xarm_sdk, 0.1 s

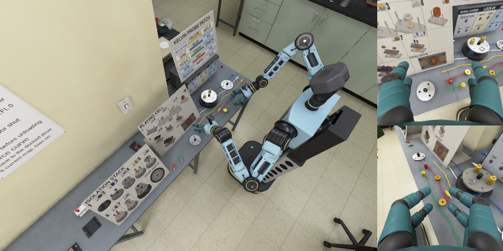R 439 53 983, 35 73 -59, 90 -43 0, 33, tips 19 -25 131, 19 24 131, -19 23 131, -19 -23 131. L 457 361 1049, 76 -20 -62, -25 -97 0, 112, tips 19 66 131, 19 -66 131, -19 -66 131, -19 66 131. Base. Camera 147 805 2067, 32 -32 -89, -72 -69 -1
right.set_servo_cartesian([438.8, 52.9, 982.7, 179.6, -53.8, 64.8])
right.set_gripper_position(249)
right.move_thumb(18.6, -24.7, 131.1)
right.move_index(18.6, 24.2, 131.1)
right.move_middle(-18.6, 23.1, 131.0)
right.move_ring(-18.6, -23.0, 130.9)
left.set_servo_cartesian([457.3, 361.1, 1048.8, 179.7, -51.9, -14.5])
left.set_gripper_position(850)
left.move_thumb(18.6, 66.1, 131.1)
left.move_index(18.6, -66.1, 131.1)
left.move_middle(-18.6, -66.1, 131.0)
left.move_ring(-18.6, 66.1, 131.0)
base.move(0.0, 0.0, 0.0)

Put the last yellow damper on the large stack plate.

right.set_servo_cartesian([432.1, 110.6, 970.3, 179.6, -53.5, 67.4])
right.move_index(18.6, 24.3, 131.1)
right.move_middle(-18.6, 23.4, 130.2)
right.move_ring(-18.6, -23.4, 130.2)
left.set_servo_cartesian([470.9, 386.4, 1030.1, 179.5, -51.9, -5.3])
left.move_index(18.6, -66.2, 131.0)
left.move_middle(-18.6, -66.2, 131.0)
base.move(0.1, 0.0, 0.0)
